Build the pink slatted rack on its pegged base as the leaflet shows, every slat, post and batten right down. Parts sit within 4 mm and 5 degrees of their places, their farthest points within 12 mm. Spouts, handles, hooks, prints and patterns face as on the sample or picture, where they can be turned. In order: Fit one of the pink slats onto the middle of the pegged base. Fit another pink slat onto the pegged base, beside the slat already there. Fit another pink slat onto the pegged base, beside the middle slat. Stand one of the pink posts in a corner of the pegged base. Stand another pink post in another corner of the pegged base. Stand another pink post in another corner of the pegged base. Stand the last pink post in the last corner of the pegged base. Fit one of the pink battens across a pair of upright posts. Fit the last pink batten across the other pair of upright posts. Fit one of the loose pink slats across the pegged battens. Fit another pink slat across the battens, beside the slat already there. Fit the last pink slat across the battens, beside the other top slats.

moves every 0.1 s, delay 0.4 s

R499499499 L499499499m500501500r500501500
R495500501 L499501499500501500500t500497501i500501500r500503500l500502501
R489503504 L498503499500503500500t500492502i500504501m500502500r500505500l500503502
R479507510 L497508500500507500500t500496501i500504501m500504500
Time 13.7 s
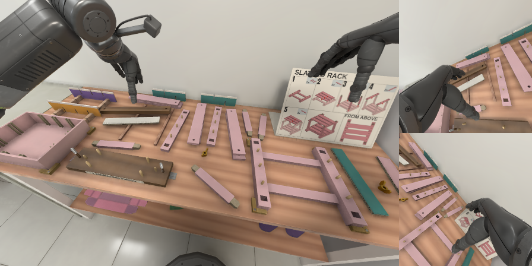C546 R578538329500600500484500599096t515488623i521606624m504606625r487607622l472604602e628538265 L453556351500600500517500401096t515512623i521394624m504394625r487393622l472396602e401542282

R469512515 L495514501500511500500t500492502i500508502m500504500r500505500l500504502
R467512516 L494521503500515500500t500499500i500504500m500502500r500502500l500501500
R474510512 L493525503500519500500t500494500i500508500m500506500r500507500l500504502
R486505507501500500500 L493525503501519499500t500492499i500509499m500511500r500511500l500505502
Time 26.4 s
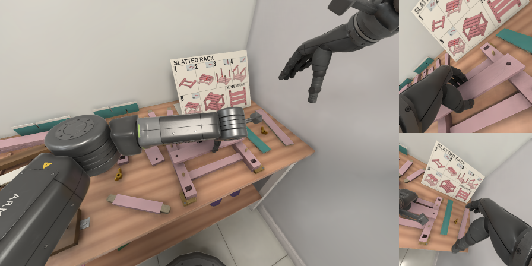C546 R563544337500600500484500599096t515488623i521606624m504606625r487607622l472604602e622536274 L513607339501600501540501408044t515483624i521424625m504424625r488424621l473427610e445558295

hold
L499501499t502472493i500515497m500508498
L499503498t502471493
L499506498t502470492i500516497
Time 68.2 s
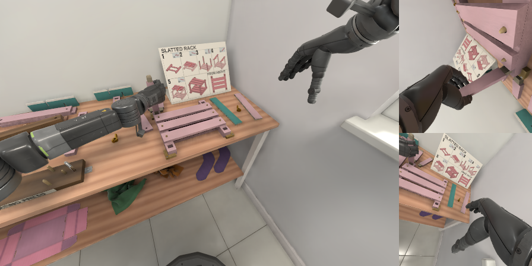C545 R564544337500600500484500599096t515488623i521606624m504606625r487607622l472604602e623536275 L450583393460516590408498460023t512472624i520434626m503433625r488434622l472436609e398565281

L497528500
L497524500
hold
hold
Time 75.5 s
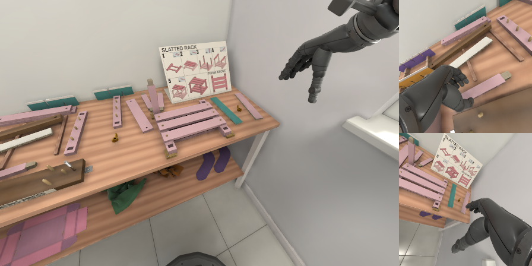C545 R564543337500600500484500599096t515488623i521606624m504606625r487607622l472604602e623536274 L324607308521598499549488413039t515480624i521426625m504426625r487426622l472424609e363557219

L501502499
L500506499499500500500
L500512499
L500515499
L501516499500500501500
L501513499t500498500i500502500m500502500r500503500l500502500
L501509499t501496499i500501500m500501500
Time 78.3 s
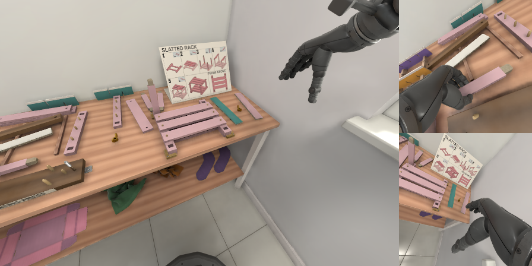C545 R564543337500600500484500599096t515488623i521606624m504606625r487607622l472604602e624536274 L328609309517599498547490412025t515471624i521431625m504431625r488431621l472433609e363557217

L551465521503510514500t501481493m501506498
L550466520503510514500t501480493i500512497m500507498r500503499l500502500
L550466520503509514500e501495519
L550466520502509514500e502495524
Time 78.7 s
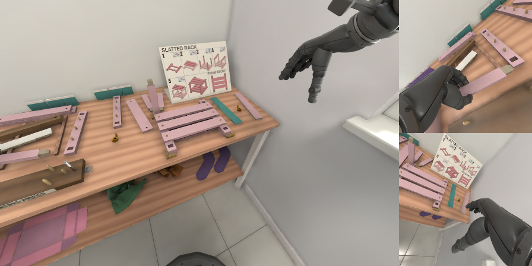C545 R564543337500600500484500599096t515488623i521606624m504606625r487607622l472604602e623536274 L348594317496600501535502406025t515471624i521431625m504431625r488430622l472433609e363556216

L549467519502509513500
L545471517502509512500
L537475514502507510500t500483495i499510497r500502500
L526482510501505507500t499487497i499509498m501505499r500501500
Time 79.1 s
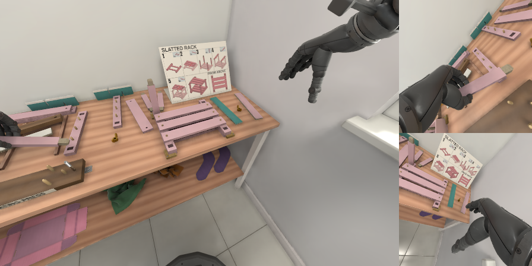C545 R564543337500600500484500599096t515488623i521606624m504606625r487607622l472604602e623536274 L364582325480598505524510403025t516471623i521431625m504431625r488431621l473435609e364554223

L517488506501503504500
L508495502501502502500t500486496
hold
hold
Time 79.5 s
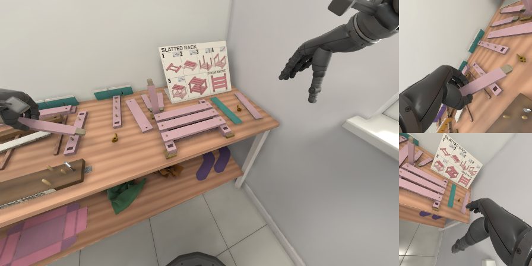C545 R564544337500600500484500599096t515488623i521606624m504606625r487607622l472604602e623536274 L379572331466594510511515402025t515472624i521432625m504431625r487431622l473435609e365553234

hold
hold
hold
L499500499
hold
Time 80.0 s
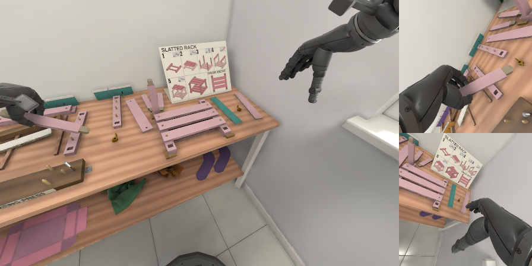C545 R564543337500600500484500599096t515488623i521606624m504606625r487607622l472604602e623536274 L381571332465593512510516402025t515472624i521432625m504431625r487431622l473435609e366553235

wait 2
B501500499
B507503494
B520507484
B534512472
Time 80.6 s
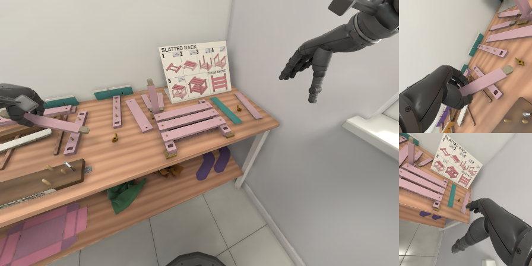C545 R564543337500600500484500599096t515488623i521606624m504606625r487607622l472604602e623536274 L380571332465593512510516402025t515472624i521432625m504431625r487431622l473435609e366553235

L497504505499500500500 B546516462
L498503505 B554519456
B557519454
B555518455
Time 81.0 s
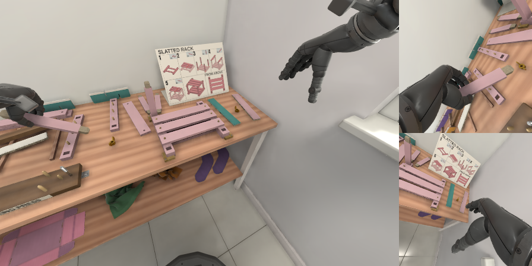C545 R564543338500600501484499599096t515488623i521606624m504606625r487607622l472604602e623536276 L380571333465593512510517402025t515472624i521432625m504431625r487431622l473435609e366554232

B551517458
B542514465
B530510475
B515505487
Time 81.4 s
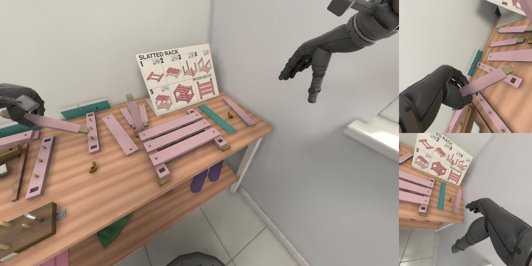C546 R564543337500600500484500599096t515488623i521606624m504606625r487607622l472604602e624536273 L380572332465593511510515402025t515472624i521432625m504431625r487431622l473435609e367553230

hold
hold
hold
hold
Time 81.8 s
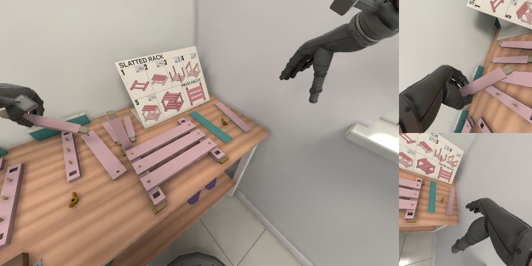C546 R564543336500600500484500599096t515488623i521606624m504606625r487607622l472604602e624536272 L381572331465593511510515402025t515472624i521432625m504431625r487431622l473435609e367553233

hold
hold
hold
hold
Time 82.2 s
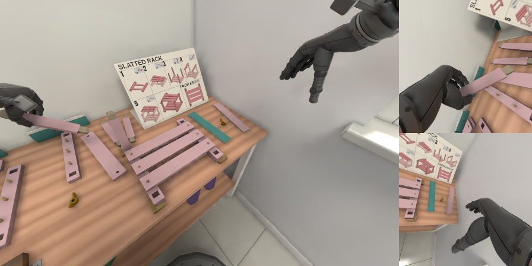C545 R564543337500600500484500599096t515488623i521606624m504606625r487607622l472604602e623536275 L380571332465593511510516402025t515472624i521432625m504431625r487431622l473435609e365553236

hold
hold
L501499500
L506499503500501501500
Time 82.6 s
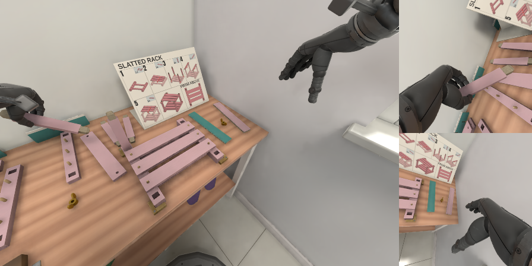C545 R564543337500600500484500599096t515488623i521606624m504606625r487607622l472604602e623536274 L380571332465593511510516402025t515472624i521432625m504431625r487431622l473435609e366553235

L512499507501502502500
L524500515501503505500t502485496i500508498
L534500522502504507500
L545500529502506509500
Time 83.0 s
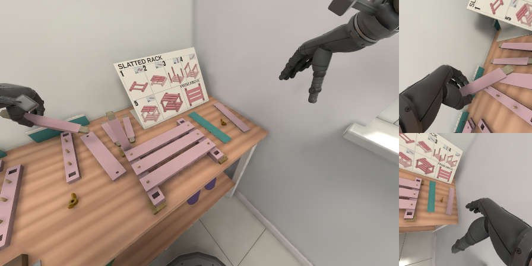C545 R564543337500600500484500599096t515488623i521606624m504606625r487607622l472604602e623536274 L381571332465593511510516402025t515472624i521432625m504431625r487431622l473435609e366553236

L550501532502506509500
L552501533502506510500e525498546
L552500533503507510500
L550499531503507510500
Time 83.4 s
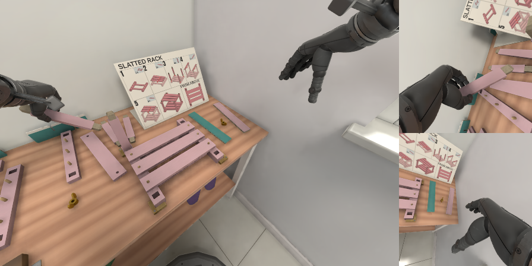C545 R564543337500600500484500599096t515488623i521606624m504606625r487607622l472604602e623536274 L393571341458589516503518402025t516472624i521432625m504431625r487431622l473435609e370554247

L550499528503508511500
L549497523503509513500
L547494517503509514500e530493529
L545492510503510516500e526490523
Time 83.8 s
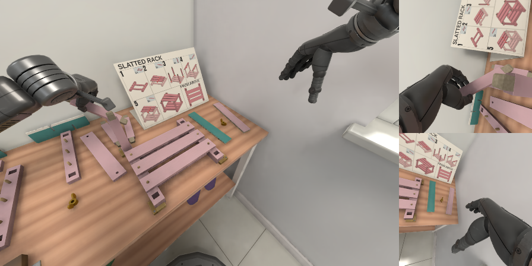C545 R564544337500600500484500599096t515488623i521606624m504606625r487607622l472604602e623536274 L413572354448582522491521403025t516472624i521432625m504431625r487431622l473435609e381554265

L544491505503511517500e525490520
L544491503503512517500e525492518
L543491503503512517500e526491517
L543493505503512517500
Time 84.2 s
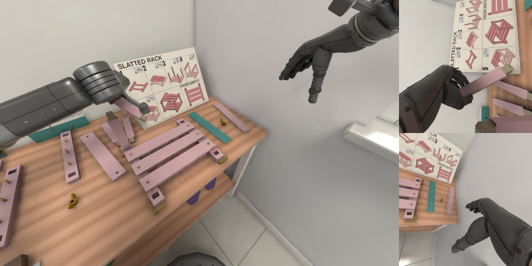C546 R564544337500600500484500599096t515488623i521606624m504606625r487607622l472604602e623536274 L431570362436570532475521405025t516472624i521432625m504431625r487431622l473435609e393551277

L545497507503512517500t500485496i500508498m500505498
L548504511503511517500
L551509514503511517500e541499518
L553514516503511516500e544502517
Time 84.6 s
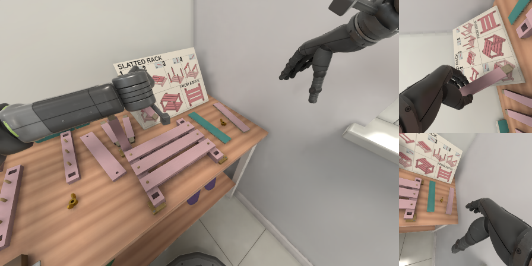C545 R564544337500600500484500599096t515488623i521606624m504606625r487607622l472604602e623536274 L449566365428552546456516412025t516472624i521432625m504431625r487431622l473435609e403548284

L551515517504511515500t500484495m500506498e543504514
L543518514503509513500t500482494i500509498
L533516511502507510500t501480493i500511497m500507498
L519513506501504506500t501479493
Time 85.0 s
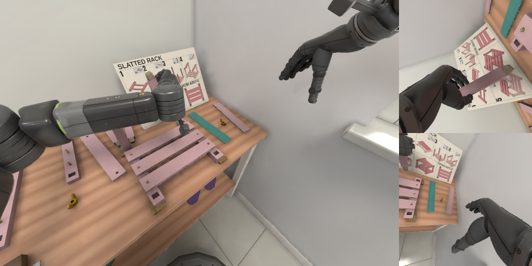C545 R564544337500600500484500599096t515488623i521606624m504606625r487607622l472604602e623536274 L469569371426533558440507420025t516472624i521432625m504431625r487431622l473435609e419548291

L509508502501503503500t500486496i500508498m500506498
L502504500
hold
hold
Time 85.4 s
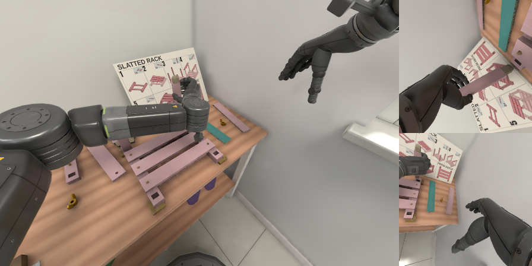C545 R563544337500600500484500599096t515488623i521606624m504606625r487607622l472604602e622536274 L483575377428519566432500426025t516471624i522432625m504431625r487431622l473435609e431551294

hold
hold
hold
hold
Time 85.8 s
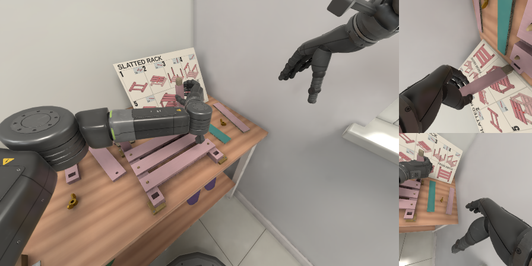C545 R563544337500600500484500599096t515488623i521606624m504606625r487607622l472604602e623536274 L484576377429519567431499427025t516471624i522432625m504431625r487431622l473435609e431552294

L498498498
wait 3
L500500499
L500502499499500500500
L500505498
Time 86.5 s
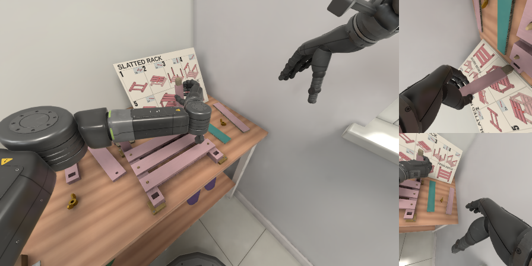C545 R563544337500600500484500599096t515488623i521606624m504606625r487607622l472604602e623536274 L483576377429519567431500427025t516471624i522432625m504431625r487431622l473435609e431552294

L500507498499500500500
L499507498
L499506499
L499506499
L499507499
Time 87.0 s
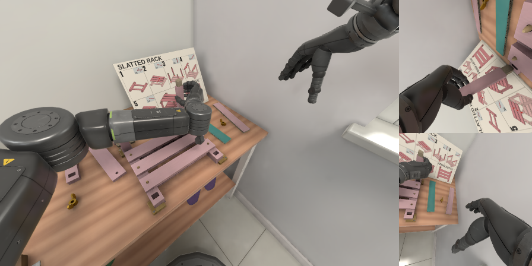C545 R563544337500600500484500599096t515488623i521606624m504606625r487607622l472604602e623536274 L484578377429520567431499427025t516471624i522432625m504431625r487431622l473435609e431553294

L499505499
L499504499
L499504499499500500500t501483495i499509498
Lt501481494i499510497m501507498
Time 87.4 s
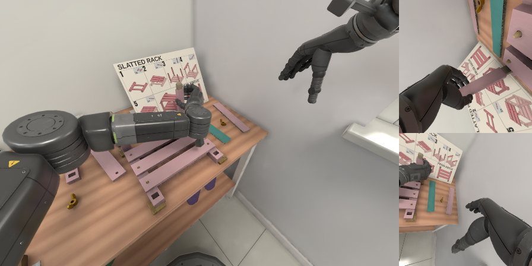C545 R563544337500600500484500599096t515488623i521606624m504606625r487607622l472604602e623536274 L484581377429520567431498427025t515471624i522432625m504431625r487431622l473435609e431554295

Lt502479493i499512497
hold
hold
L499504499t504470488i500517495m500510496r500503500
L499506499t504468487i500518494m500511496
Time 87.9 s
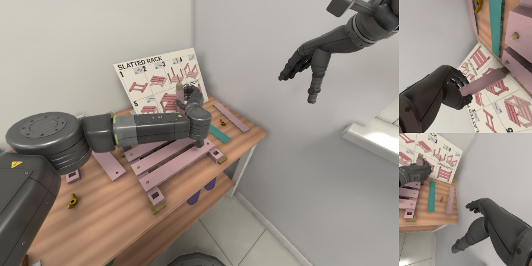C545 R563544337500600500484500599096t515488623i521606624m504606625r487607622l472604602e622536274 L484582377428519567431499427025t514471624i520432625m504431625r487431622l472435609e432555295

L499511498t505468486i500519494m501512496l500501500
L499515498t505468486r500504499e501505500
L498518498499500499500e501506500
L498519499
L498519499
L499518498499501500500
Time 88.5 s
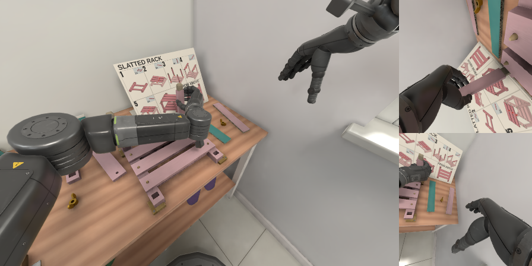C545 R563544337500600500484500599096t515488623i521606624m504606625r487607622l472604602e622536275 L484583377428519567431499427024t514470624i521432625m504431625r487431622l472435609e432556295

L499518498m500511497r501506498
L498519499
hold
hold
